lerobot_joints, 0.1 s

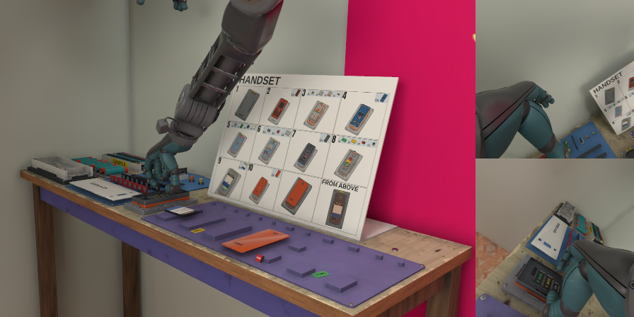R joints 42 57 -102 111 63 -22 -34, 256 -130 30, 0 1 -100, 3 100 1, 24, tips 16 20 107, 17 74 108, 6 43 74, -10 41 66. L joints 102 20 -88 133 68 -101 111, 340 -21 445, 0 0 -100, -100 0 0, 96, tips 15 12 123, 21 -106 124, 4 -106 125, -13 -107 122. Torso joints 560. Base. Camera -343 -997 296, 68 71 -18, 73 -69 2
{"right_j1.pos": 42.3, "right_j2.pos": 56.5, "right_j3.pos": -102.2, "right_j4.pos": 111.4, "right_j5.pos": 63.3, "right_j6.pos": -22.1, "right_j7.pos": -33.9, "right_grip.pos": 25, "right_thumb_x.pos": 16.1, "right_thumb_y.pos": 19.8, "right_thumb_z.pos": 106.6, "right_index_x.pos": 16.6, "right_index_y.pos": 73.9, "right_index_z.pos": 107.9, "right_middle_x.pos": 6.1, "right_middle_y.pos": 43.3, "right_middle_z.pos": 74.3, "right_ring_x.pos": -9.9, "right_ring_y.pos": 40.6, "right_ring_z.pos": 66.4, "left_j1.pos": 101.7, "left_j2.pos": 19.5, "left_j3.pos": -88.3, "left_j4.pos": 133.5, "left_j5.pos": 67.8, "left_j6.pos": -101.2, "left_j7.pos": 111.4, "left_grip.pos": 100, "left_thumb_x.pos": 15.1, "left_thumb_y.pos": 12.0, "left_thumb_z.pos": 123.1, "left_index_x.pos": 21.1, "left_index_y.pos": -105.7, "left_index_z.pos": 124.2, "left_middle_x.pos": 4.0, "left_middle_y.pos": -106.3, "left_middle_z.pos": 125.3, "left_ring_x.pos": -12.5, "left_ring_y.pos": -106.9, "left_ring_z.pos": 121.6, "t1.pos": 560.2, "forward.pos": 0.0, "left.pos": 0.0, "turn_left.pos": 0.0}

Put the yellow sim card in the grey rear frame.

{"right_j1.pos": 42.9, "right_j2.pos": 58.0, "right_j3.pos": -101.5, "right_j4.pos": 113.9, "right_j5.pos": 62.8, "right_j6.pos": -23.5, "right_j7.pos": -32.9, "right_grip.pos": 25, "right_thumb_x.pos": 16.7, "right_thumb_y.pos": 19.8, "right_thumb_z.pos": 106.1, "right_index_x.pos": 16.6, "right_index_y.pos": 73.8, "right_index_z.pos": 108.1, "right_middle_x.pos": 6.2, "right_middle_y.pos": 43.3, "right_middle_z.pos": 74.4, "right_ring_x.pos": -9.9, "right_ring_y.pos": 40.6, "right_ring_z.pos": 66.6, "left_j1.pos": 101.7, "left_j2.pos": 19.6, "left_j3.pos": -88.3, "left_j4.pos": 133.5, "left_j5.pos": 67.8, "left_j6.pos": -101.2, "left_j7.pos": 111.4, "left_grip.pos": 100, "left_thumb_x.pos": 15.1, "left_thumb_y.pos": 12.0, "left_thumb_z.pos": 123.1, "left_index_x.pos": 21.1, "left_index_y.pos": -105.7, "left_index_z.pos": 124.2, "left_middle_x.pos": 4.0, "left_middle_y.pos": -106.3, "left_middle_z.pos": 125.3, "left_ring_x.pos": -12.5, "left_ring_y.pos": -106.9, "left_ring_z.pos": 121.6, "t1.pos": 560.2, "forward.pos": -0.1, "left.pos": 0.0, "turn_left.pos": 0.0}
